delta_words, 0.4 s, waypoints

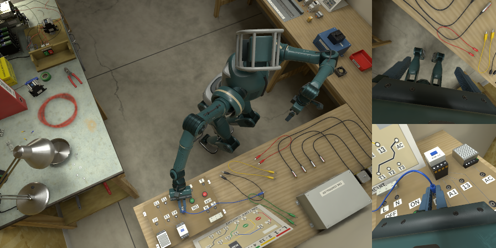R -2 1451 136, 14 59 -79, -99 1 -16, 11. L 593 1283 628, 0 100 0, -63 0 -77, 110. Base. Camera 1532, 1 92 40, 100 -1 0

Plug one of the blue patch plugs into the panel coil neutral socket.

R down 2 tipaway 0 close 11 L right 0 B500500500
